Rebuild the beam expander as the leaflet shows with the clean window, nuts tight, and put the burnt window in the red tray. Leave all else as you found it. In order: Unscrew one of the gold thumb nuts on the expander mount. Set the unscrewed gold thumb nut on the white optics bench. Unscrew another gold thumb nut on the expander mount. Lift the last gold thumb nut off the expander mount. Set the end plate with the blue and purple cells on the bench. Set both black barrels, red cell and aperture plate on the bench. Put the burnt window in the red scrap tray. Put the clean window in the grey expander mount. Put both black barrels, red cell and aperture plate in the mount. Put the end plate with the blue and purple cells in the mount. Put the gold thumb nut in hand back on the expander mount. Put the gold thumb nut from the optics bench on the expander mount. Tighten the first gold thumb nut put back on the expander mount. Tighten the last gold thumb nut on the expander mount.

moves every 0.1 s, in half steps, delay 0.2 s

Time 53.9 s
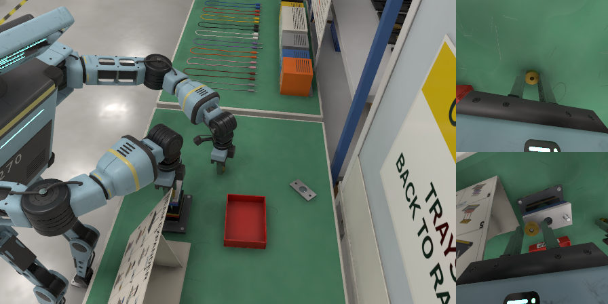C545 R466725429500600500536500593037e412670374 L505760486500600500525500597025e446687532

R500500500500614500500
R500500500500614500500
R500502500501612498500
R500502500501612498500
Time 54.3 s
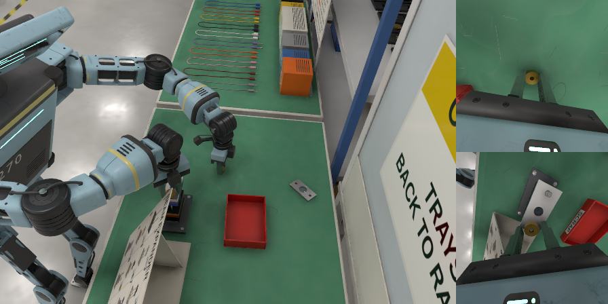C545 R466724429500600500594500535037e412670374 L505760486500600500525500597025e446687532

R503500499501614498500
R503500499501614498500
R500500500501612498500
R500500500500614500500
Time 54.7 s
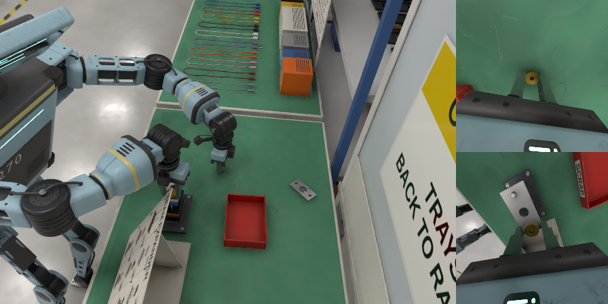C545 R466725429501600500589500454037e412670373 L505760486500600500525500597025e446687532

R500500500500614500500
R502502501501614498500
R500502500501612498500
R500500500503608499500
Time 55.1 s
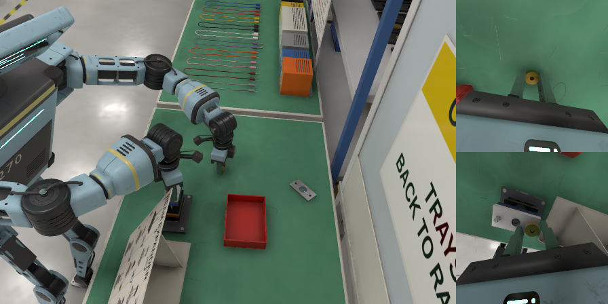C545 R466725429500600500524499403037e412671374 L505760486500600500525500597025e446687532

R500500500500590500500
R503500499500562500484
R502500501500512500500
R500500500500464500500
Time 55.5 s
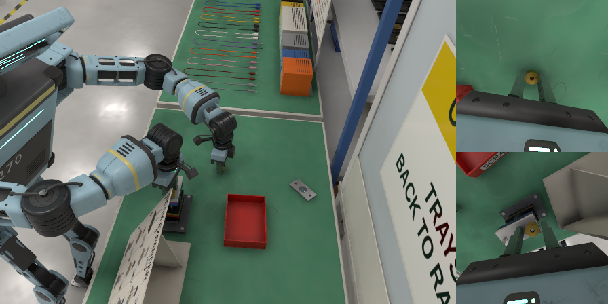C545 R466725429500600500460500408033e412671374 L505760486500600500525500597025e446687532

R502500501500422500500
R502500501499398502500
R502500501499388502500
R502500501499386502500
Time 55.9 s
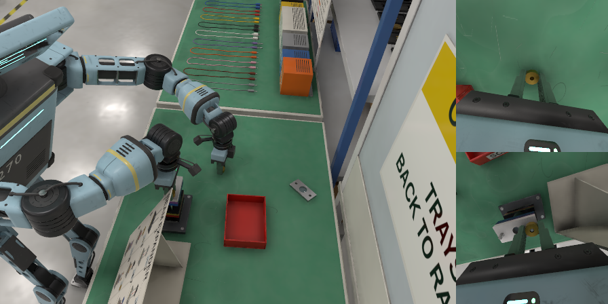C545 R466724429500600500507500400025e412671373 L505760486500600500525500597025e446687532

R502500501500384500500
R502500501500386500500
R502500501500386500500
R502500501499386502500
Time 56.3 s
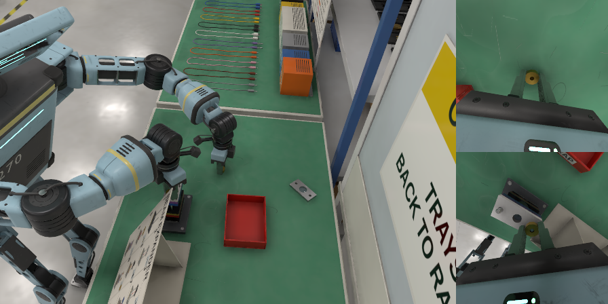C545 R466724429500600500580500440025e412671373 L505760486500600500525500597025e446687532

R503500499499386502500
R503500499500386500500
R503500499500386500500
R503500499499386502500
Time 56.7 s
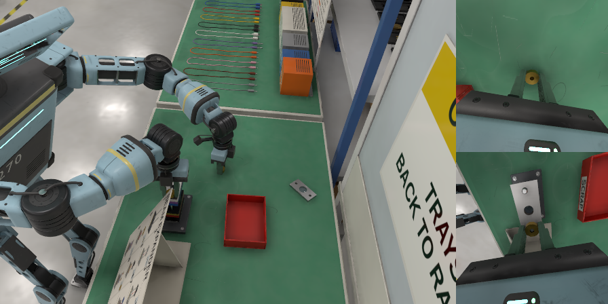C545 R466724429500600500598500520025e412670373 L505760486500600500525500597025e446687532

R503500499499386502500
R503500499500386500500
R504500500500386500500
R504500500497386501500
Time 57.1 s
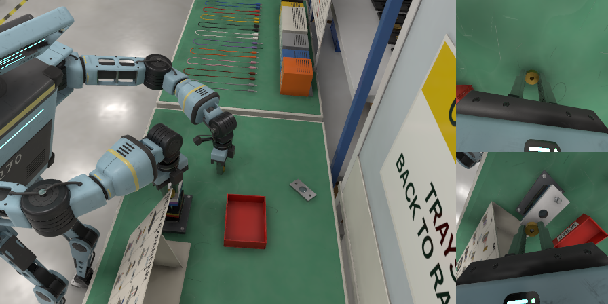C545 R466724429500600501550500587025e412670373 L505760486500600500525500597025e446687532

R504500500498386499500
R504500500500390500500
R504500500500410500500
R503500502500436500500
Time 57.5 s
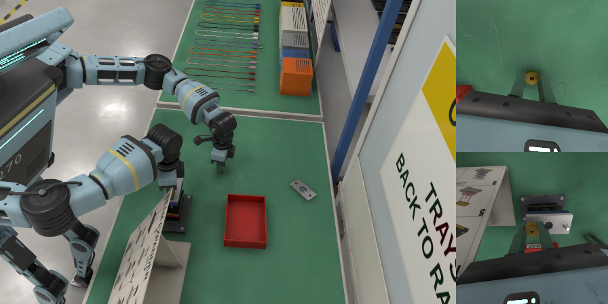C545 R466724429499600500469500595025e412670373 L505760486500600500525500597025e446687532

R503500502500464500500
hold
hold
hold
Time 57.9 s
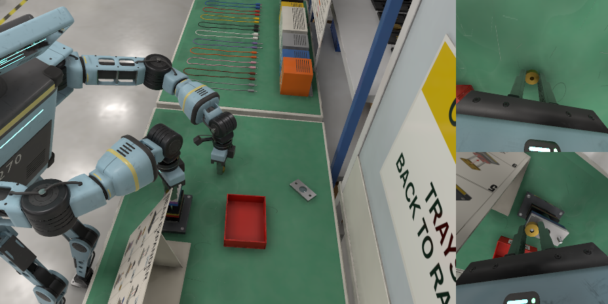C545 R466724429499600500441500581025e412670373 L505760486500600500525500597025e446687532

R502500501500500500500
hold
hold
hold
R502500501500500500500
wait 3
R502500501500526500512 L500504500499500502519
R502500501500552500500 L500502500
R502500501500580500500 L500500500
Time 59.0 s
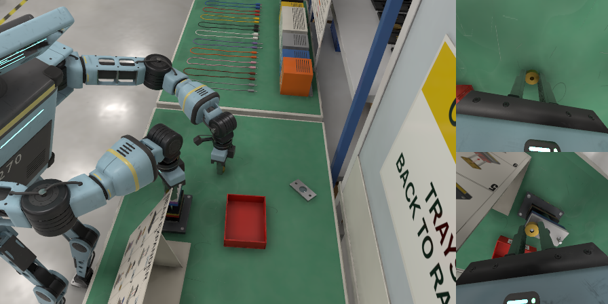C545 R466724429499600500442500582027e412670373 L505760486500600500525500597025e446688532

R500500500501602498500 L500492500
R498500499501612498500 L500476500
R498502499500614500500 L497460501501506498500
R500502500500614500500 L487450502502534492500
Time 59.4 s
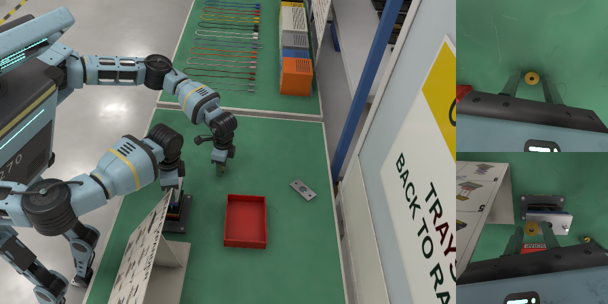C545 R466724429500600500503500600037e412670373 L505759486500600500525500597044e446687533

R500502500501614498500 L476450502504566486500
R500500500501612498500 L468456502505584480500
R500500500500614500500 L465466500506592478500
R500500500500614500500 L464470502511594481500
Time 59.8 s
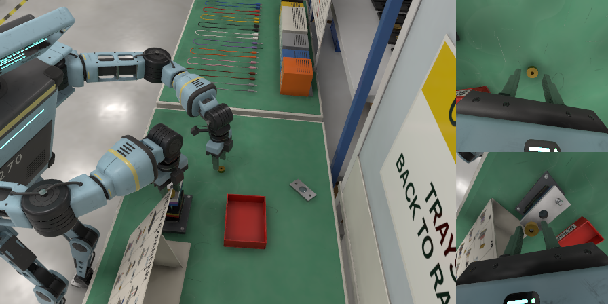C545 R466724429500600500577500564037e412670373 L501748487507600501555495583044e443682541

R500500500501614498500 L464472502517594480500
R500500500501614498500 L465472500520594479500e477478538
R500500500501614498500 L465470500521594477500e476478537
R500500500500614500500 L465470500525592478500e478480533
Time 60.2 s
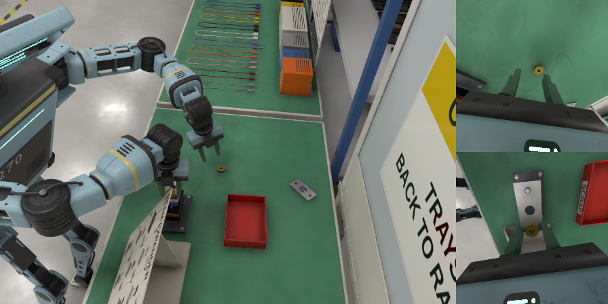C545 R466724429500600500599500485037e412670373 L493742487524597500594477527044e437678551

R500502500500614500500 L464472502531590479500
R500500500501614498500 L465470500534588479500
R500498500501614498500 L465468500535588477519
R500500500500614500500 L464468502541586475500
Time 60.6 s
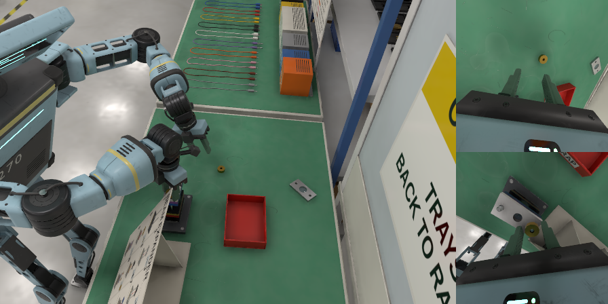C545 R466725429500600500554500416037e412671373 L486735487539592499583465457044e433674557

R500500500500610500500 L464470502545584476540
R500500500501590498500 L467470501547580477530e484484518
R501500498500562500484 L467472501547576477527e485484514
R500500500500512500500 L474476501537560481500
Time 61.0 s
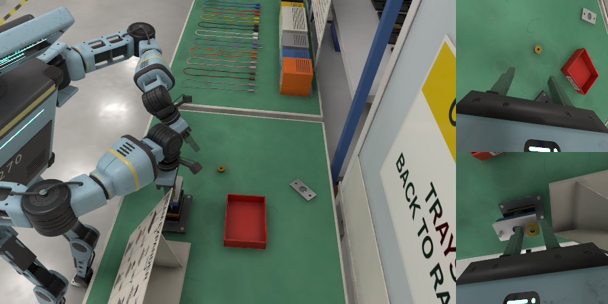C545 R466724429500600500476500403037e412671373 L478728487553585497532476408083e428672562

R499502502500464500500 L483484501526540488500
R499502502500422500500 L491494499513520494500
R500502500499396502500
R500502500499388502500
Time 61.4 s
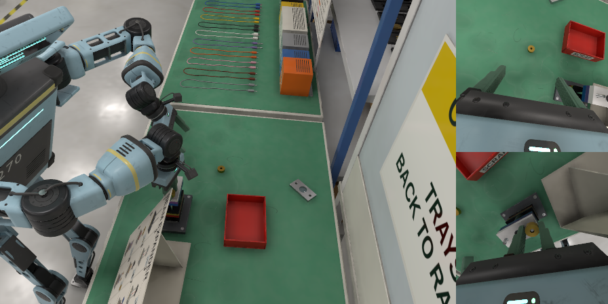C545 R466724429500600500478500403027e412671373 L473724486561579495493499400103e426670564

R500502500499386502500
R500502500500386500500
R500502500500386500500
R500502500499386502500
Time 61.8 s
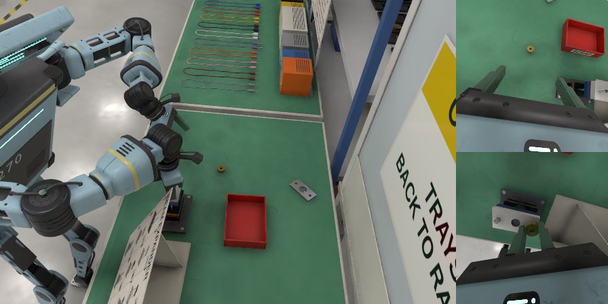C545 R466724429500600500557500418025e412670373 L473724486562579495492500400103e426670564

R500500500499386502500
R500500500499386502500
R500500500500386500500
R500500500500386500500
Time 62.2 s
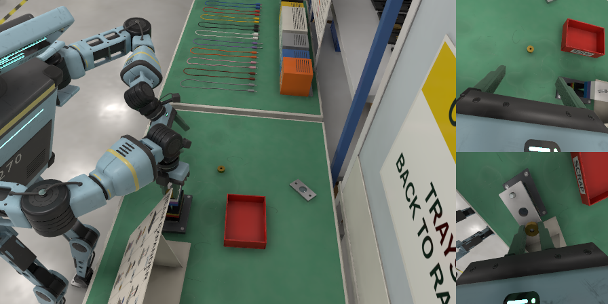C545 R466724429500600500599500488025e412670373 L473724486562579495492500400103e426670564

R500500500499386502500
R502500501497386501500
R503500499497386501500
R503500499499386502500
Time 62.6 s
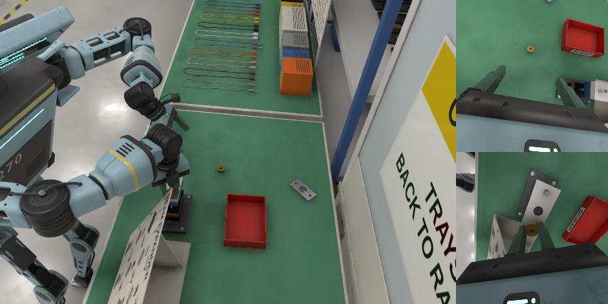C545 R466724429500600500575500567025e412670373 L473724486562579495492500400103e426670564

R503500499499386502500
R502500501500386500500
R502500501500390500500
R502500501500410500500
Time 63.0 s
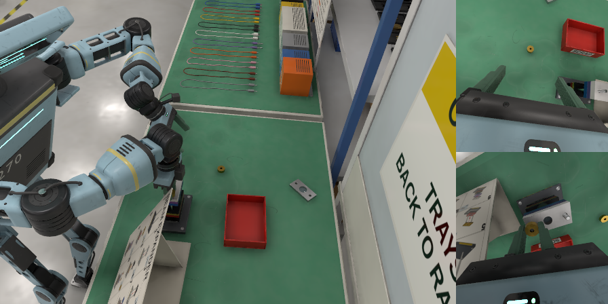C545 R466724429500600500499500600025e412670373 L473724486562579495492500400103e426670564

R502500501500434500500
R502500501500464500500
hold
hold
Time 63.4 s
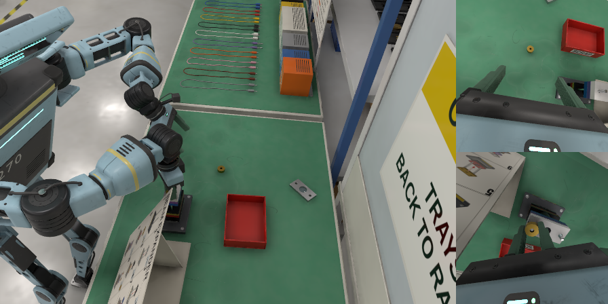C545 R466724429500600500443499582025e412670373 L473724486562579495492500400103e426670564

R502500501500524500512
R502500501500552500500
R502500501500580500500
R500500500500602500500
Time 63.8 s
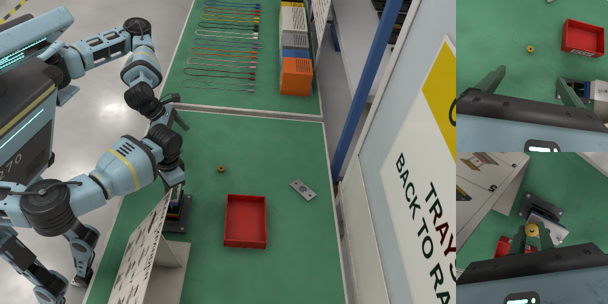C545 R466724429500600500451500587037e412670373 L473724486562579495492500400103e426670564

R498500499501612498500
R500500500501614498500
R500500500500614500500
R500502500500614500500
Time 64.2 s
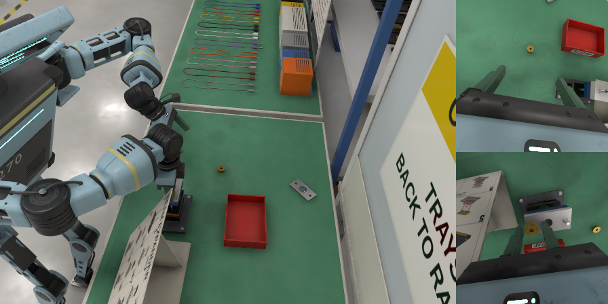C545 R466724429500600500524500597037e412670373 L473724486562579495492500400103e426670564

R500502500501614498500
R500500500501614498500
R500498500501614498500
R500500500500614500500
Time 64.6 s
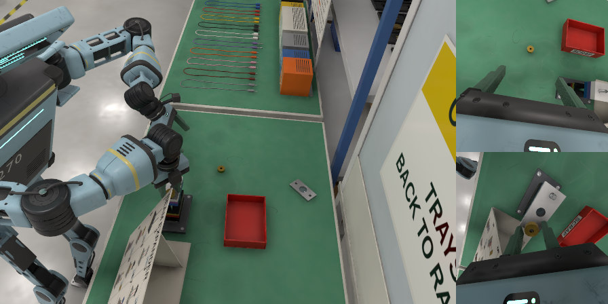C545 R466724429500600500589500546037e412670373 L473724486562579495492500400103e426670564

R500500500500614500500
R500500500501614498500
R500500500501614498500
R500500500501614498500
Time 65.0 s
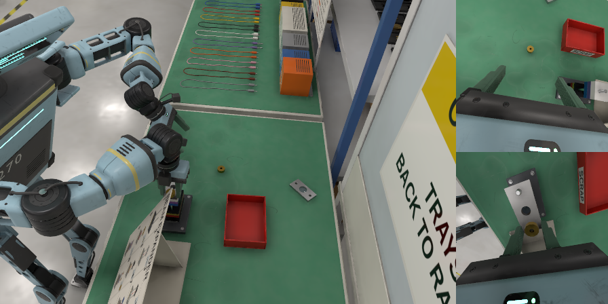C545 R466724429500600500593500464037e412670373 L473724486562579495492500400103e426670564

R500500500500614500500
R500500500500614500500
R500500500501614498500
R500500500501610498500
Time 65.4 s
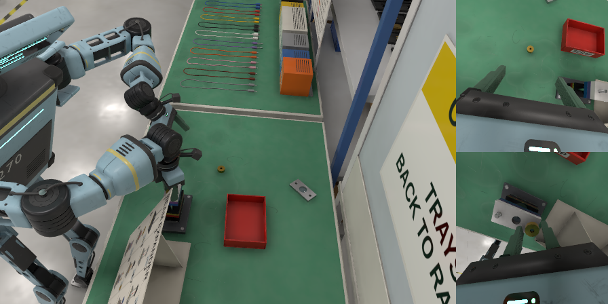C545 R466724429500600500535500406037e412670374 L473724486562579495492500400103e426670564

R500500500500590500500
R500502500500560500484
R500502500500512500500
R498500499500464500500
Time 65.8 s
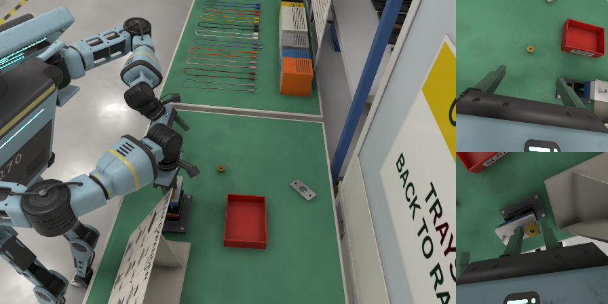C545 R466724429500600500464500407037e412671374 L473724486562579495492500400103e426670564

R500500500500422500500
R500500500499398502500
R500500500499388502500
R500500500500386500500
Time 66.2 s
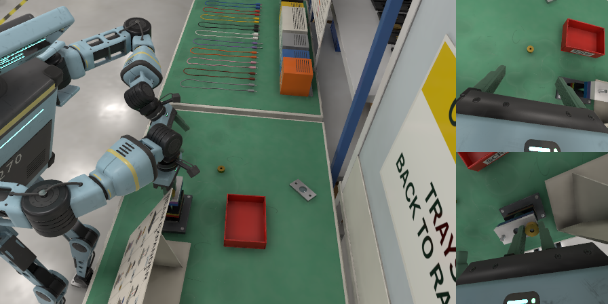C545 R466724429500600500498500400026e412670373 L473724486562579495492500400103e426670564

R500500500500386500500
R500500500499386502500
R500500500499386502500
R500500500499386502500
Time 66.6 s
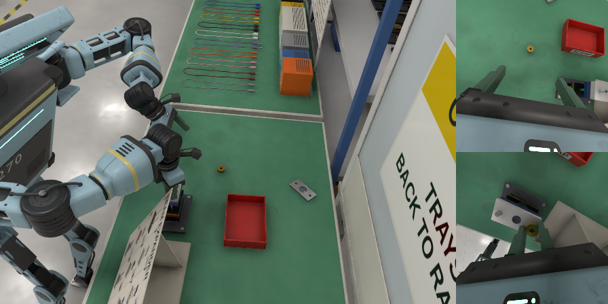C545 R466724429500600500573500432025e412670373 L473724486562579495492500400103e426670564

R500500500500386500500
R500500500500386500500
R501500498499386502500
R501500498499386502500
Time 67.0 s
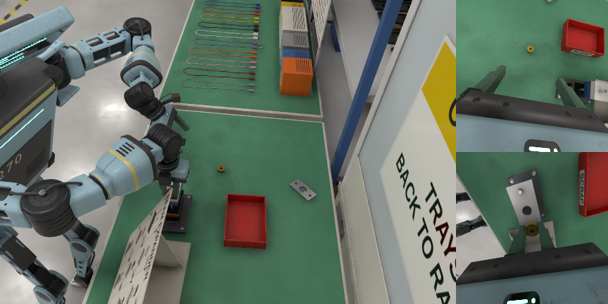C545 R466724429500600500600500510025e412670373 L473724486562579495492500400103e426670564

R501500498497386501500
R503500499497386501500
R502500501499386502500
R502500501500386500500
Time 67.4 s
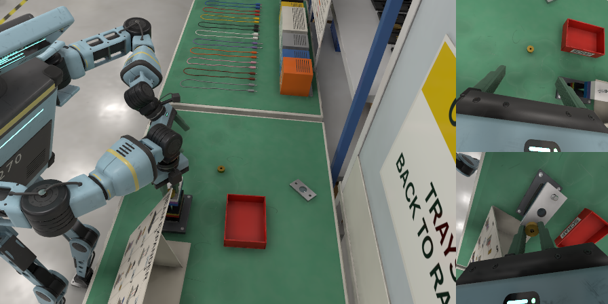C545 R466724429500600500558500581025e412670373 L473724486562579495492500400103e426670564

R502500501500386500500
R502500501499390502500
R502500501500410500500
R502500501500434500500
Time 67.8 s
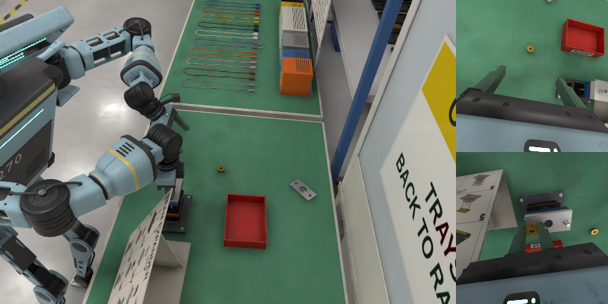C545 R466724429500600500478500598025e412670373 L473724486562579495492500400103e426670564

R502500501500464500500
hold
hold
R502500501500524500512
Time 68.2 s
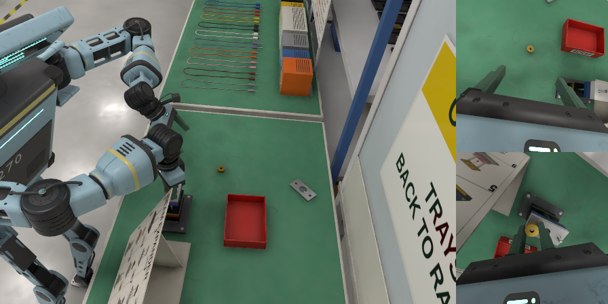C545 R466724429499600500441499581025e412670373 L473724486562579495492500400103e426670564

R502500501500550500500
R502500501501580498500
R500500500501602498500
R500500500500612500500
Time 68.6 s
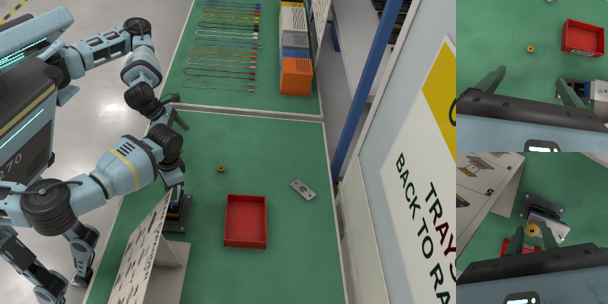C545 R466724429499600500463500593037e412670373 L473724486562579495492500400103e426670564

R500500500500614500500
R500500500501614498500
R500500500501614498500
R500500500500614500500
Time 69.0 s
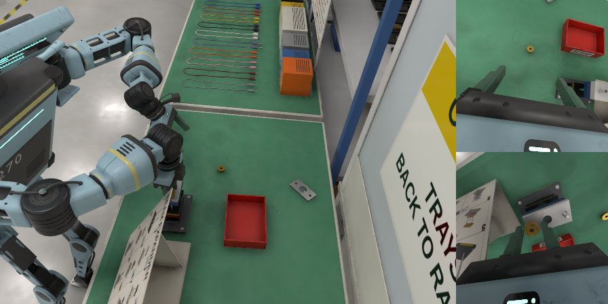C545 R466724429500600500543500590037e412670373 L473724486562579495492500400103e426670564

R500500500500614500500
R500500500501614498500
R500500500501614498500
R500500500501614498500
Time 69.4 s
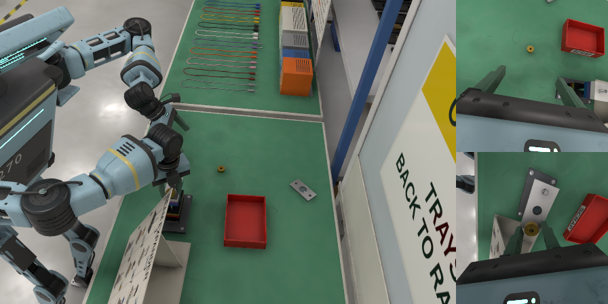C545 R466724429500600500596500527037e412670373 L473724486562579495492500400103e426670564

R500500500500614500500
R500500500500614500500
R500500500501616498500
R500500500501614498500
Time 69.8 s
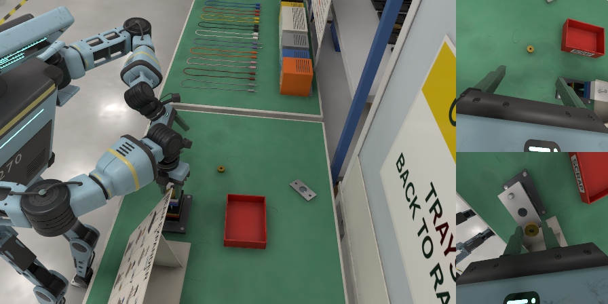C545 R466724429500600500584500446037e412670374 L473724486562579495492500400103e426670564

R500500500501614498500
R500500500500614500500
R500500500500610500500
R500500500500590500500
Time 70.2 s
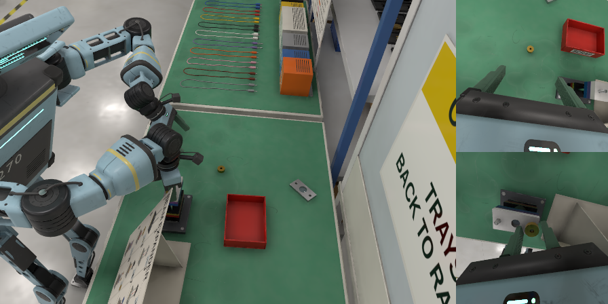C545 R466724429500600500515500401037e412670374 L473724486562579495492500400103e426670564

R498500499501560498484
R498500499500512500500
R500500500500464500500
R500500500500424500500
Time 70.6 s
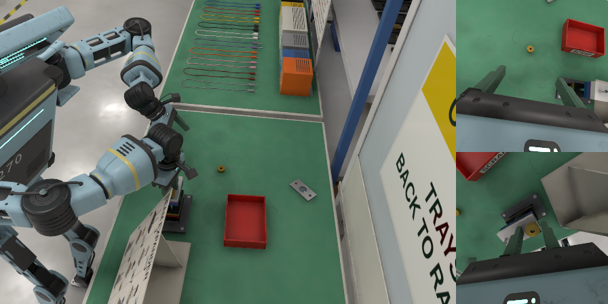C545 R466724429500600500460500408027e412671373 L473724486562579495492500400103e426670564

R500500500500398500500
R500500500499388502500
R500500500499386502500
R500500500499386502500
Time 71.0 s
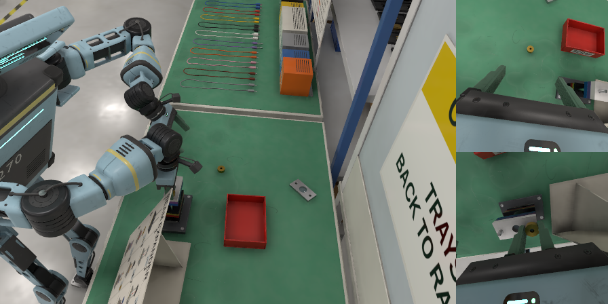C545 R466724429500600500518500402026e412670373 L473724486562579495492500400103e426670564

R500500500500384500500
R500500500500386500500
R500500500497386501500
R501500498497386501500
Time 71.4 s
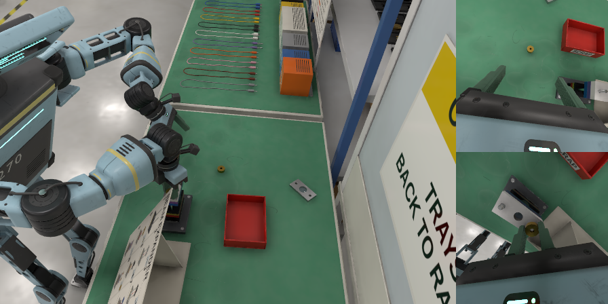C545 R466724429500600501586500449025e412670373 L473724486562579495492500400103e426670564

R501500498499386502500
R501500498500386500500
R501500498500386500500
R501500498499386502500
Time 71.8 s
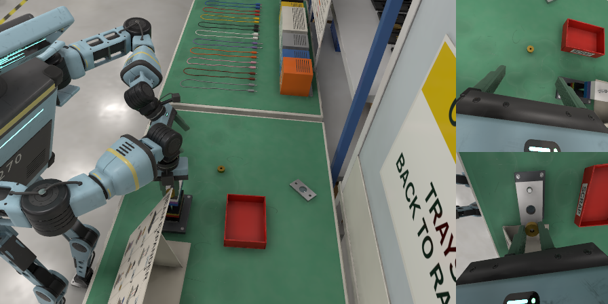C545 R466724429500600500595500531025e412670373 L473724486562579495492500400103e426670564

R503500499499386502500
R503500499499386502500
R503500499498386499500
R503500499498386499500
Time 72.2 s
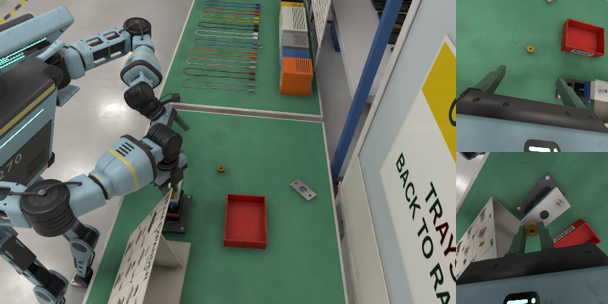C545 R466724429500600501540500592025e412670373 L473724486562579495492500400103e426670564

R503500499497390501500
R502500501497408501500
R502500501500434500500
R502500501500464500500
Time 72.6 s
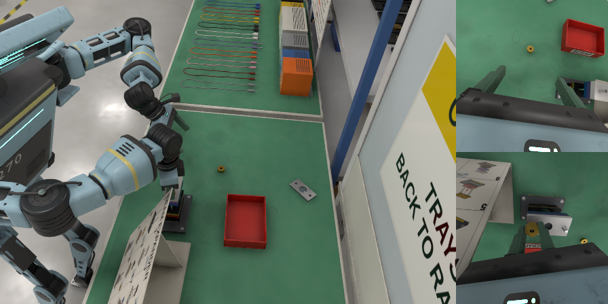C545 R466724429499600500461500592025e412670373 L473724486562579495492500400103e426670564

hold
hold
R502500501500524500512
R502500501501552498500
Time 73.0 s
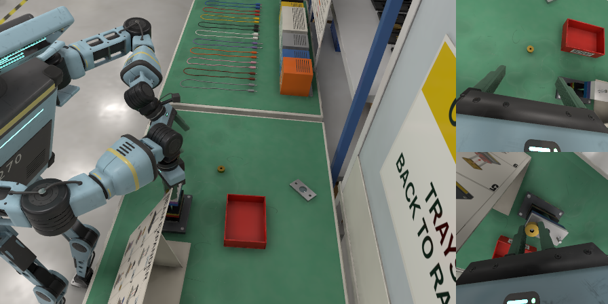C545 R466724429499600500441500581025e412670373 L473724486562579495492500400103e426670564

R502500501501582498500
R500500500500602500500
R500500500500612500500
R499500502501612498500
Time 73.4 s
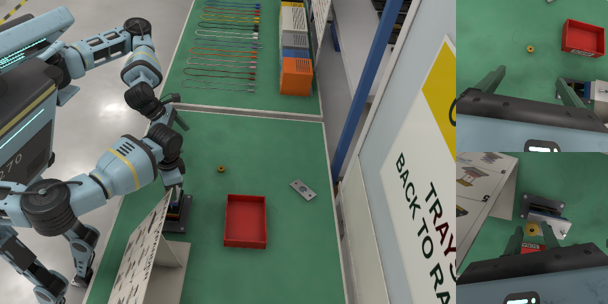C545 R466724429500600500482500598037e412670373 L473724486562579495492500400103e426670564

R500500500501614498500
R500500500501614498500
R500500500500614500500
R500500500500614500500
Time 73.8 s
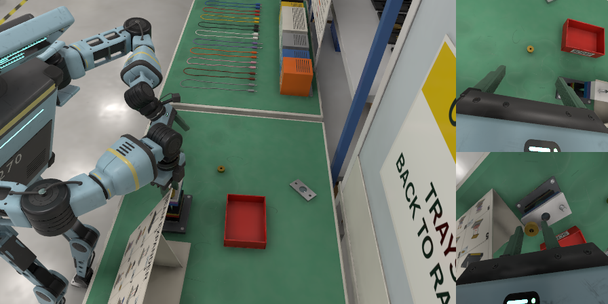C545 R466724429500600500562500579037e412670373 L473724486562579495492500400103e426670564

R500500500501614498500
R500500500501614498500
R500500500501614498500
R500500500501614498500
